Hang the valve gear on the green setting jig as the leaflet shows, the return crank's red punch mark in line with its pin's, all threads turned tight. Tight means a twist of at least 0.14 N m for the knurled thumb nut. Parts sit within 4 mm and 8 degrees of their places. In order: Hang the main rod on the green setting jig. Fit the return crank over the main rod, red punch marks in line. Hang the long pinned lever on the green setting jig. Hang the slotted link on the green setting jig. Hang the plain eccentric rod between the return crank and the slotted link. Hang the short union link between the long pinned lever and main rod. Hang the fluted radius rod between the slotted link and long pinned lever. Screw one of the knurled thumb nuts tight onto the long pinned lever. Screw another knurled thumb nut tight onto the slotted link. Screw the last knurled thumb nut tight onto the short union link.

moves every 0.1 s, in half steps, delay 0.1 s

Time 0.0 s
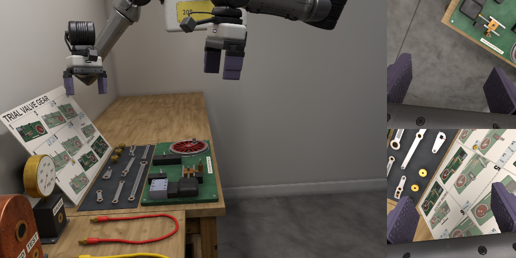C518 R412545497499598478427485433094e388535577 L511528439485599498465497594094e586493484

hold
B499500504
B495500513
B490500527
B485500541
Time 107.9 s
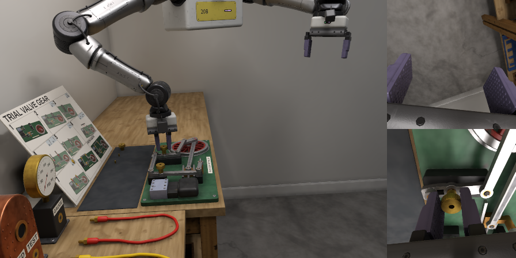C518 R467595500500600499600500496025e402500512 L594528496489599489417497555094e629493576

R501502499500628500500
R501502499499624499500
R501502499499612499500
R501502499500592500510
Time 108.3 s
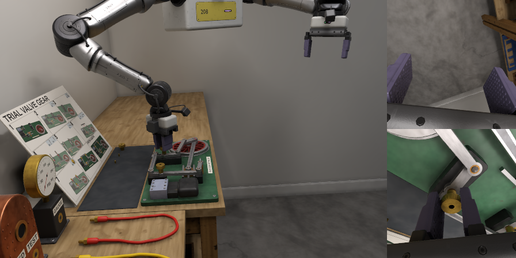C518 R467595500500600499562500421025e401503515 L594528496489599489417497555094e629493576

R501502499500556500507
hold
hold
R500500500499494499500
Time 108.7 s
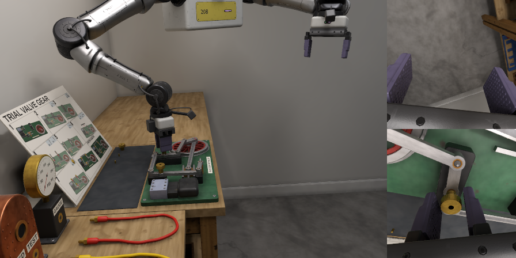C518 R467595500499600499541500409032e401504516 L594528496489599489417497555094e629493576

R497498500499470499500
R497500500500440500500
R499500499500408500500
R500500500500386500500
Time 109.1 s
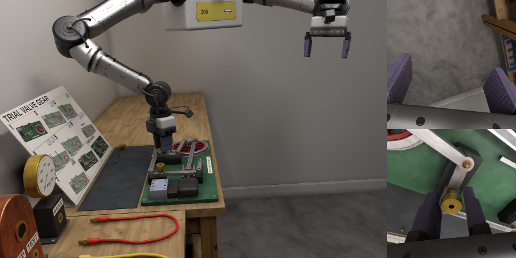C518 R467595500500600499572499430032e401502514 L594528496489599489417497555094e629493576

R500498500500376500500
R500500500500376500500e508484480
R501500499499374501500
R500500500499374501500
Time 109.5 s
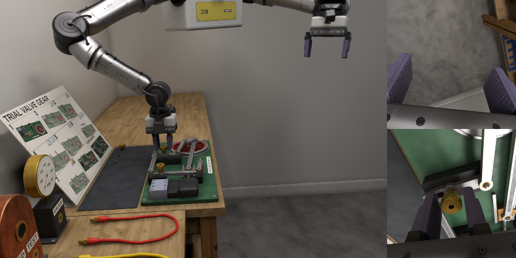C518 R467595500500600499599500511032e403499511 L594528496489599489417497555094e629493576

R501500501500372500500
R500500500500374500500
R499500499500374500500
R500500500499374501500
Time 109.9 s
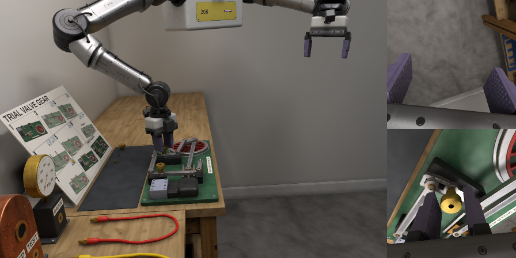C518 R467595500501600499554500584032e404498509 L594528496489599489417497555094e629493576

R500500500499374501500
R500500500500374500500
R500500500500374500500
R500500500499372501500
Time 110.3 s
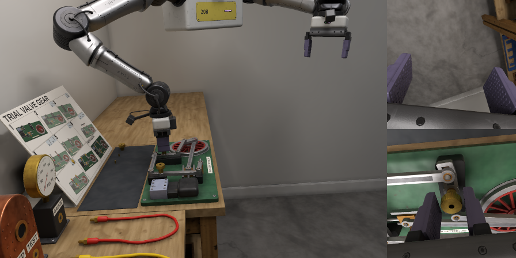C518 R467595500501600500468500595032e405496507 L594528496489599489417497555094e629493576

R501500501499374501500
R500500500500374500500
R500500500500374500500
R500500500500374500500
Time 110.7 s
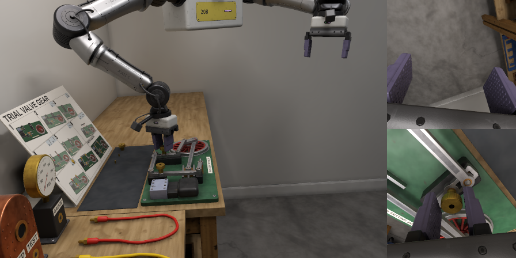C518 R467595500500600500406500534032e406495505 L594528496489599489417497555094e629493576

R500500500500372500500
R500500500499376501500
R500500500499394501500e510492487
R500500500500418500469
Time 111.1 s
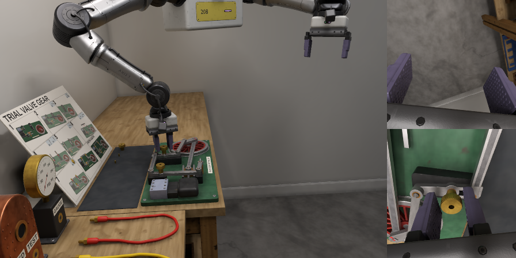C518 R467595500500600500412499452032e407494504 L594528496489599489417497555094e629493576

R500498497500454500500
R499500501500482500500
R501500501
hold
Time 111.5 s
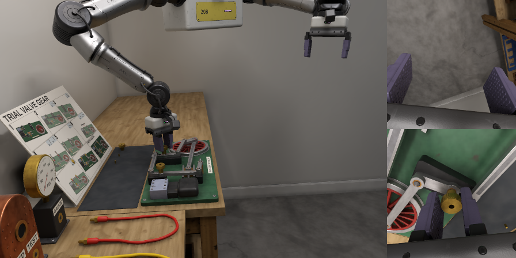C518 R467595500500600499424499435025e407493503 L594528496489599489417497555094e629493576

hold
R500500500500506500500
R500500500500530500500
R500500500500560500500
R500500500501592499500
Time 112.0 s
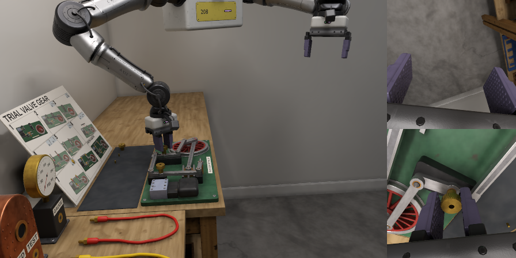C518 R467595500500600500416499446025e407493503 L594528496489599489417497555094e629493576

R500500500501612499500
R500500500500622500500
R500500500500626500500
R501500501501626499500
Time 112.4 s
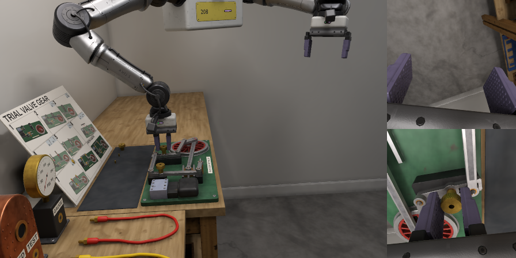C518 R467595500500600500402500522025e406495505 L594528496489599489417497555094e629493576

R501500501501626499500
R501500501500626500500
R501500501500626500500
R503500500500626497500
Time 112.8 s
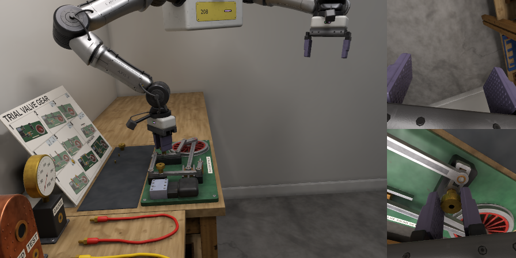C518 R467595500500600500456500590025e405496507 L594528496489599489417497555094e629493576

R501500499500626497500
R501500499500626500500
R501500499500628500500e497506506
R501500499500626500500
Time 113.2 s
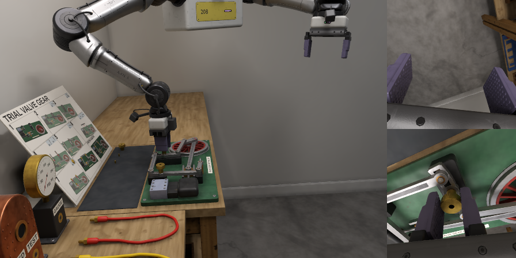C518 R467595500500600500542500591025e404498509 L594528496489599489417497555094e629493576

R501500499500626500500
R501500499499626499500
R501502499499628499500
R501502499499628499500
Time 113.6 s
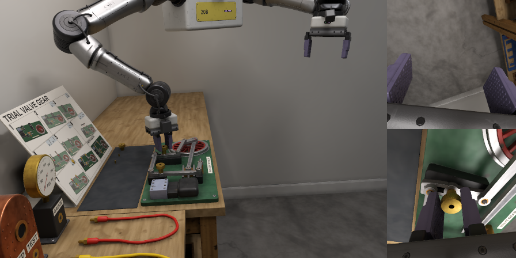C518 R467595500500600499597500524025e403500511 L594528496489599489417497555094e629493576

R501502499501626499500
R501502499501626499500
R500502500499624499500e496508510
R500502500499608499500
